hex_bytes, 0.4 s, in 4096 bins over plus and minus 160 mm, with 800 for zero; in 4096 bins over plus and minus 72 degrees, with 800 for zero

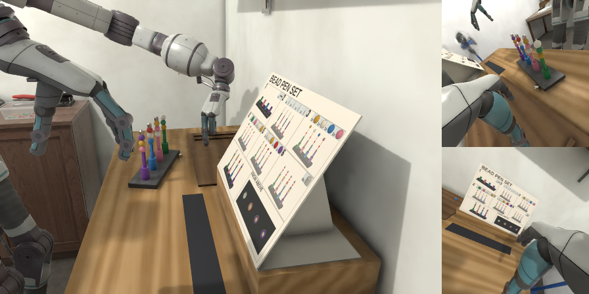R -226 193 499, 0 100 0, 100 0 -1, 119, tips 21 -14 152, 30 130 154, 6 130 155. L -43 419 1177, -4 100 2, 21 -1 98, 70, tips 21 6 153, 21 -113 155, 9 -54 93. Base. Camera 482, 0 37 93, 100 1 0

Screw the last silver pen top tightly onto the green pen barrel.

800800800800800800000800800800800800800800800800AC05538B980785578292B7FF7A67FC8128B2752800800800800800800
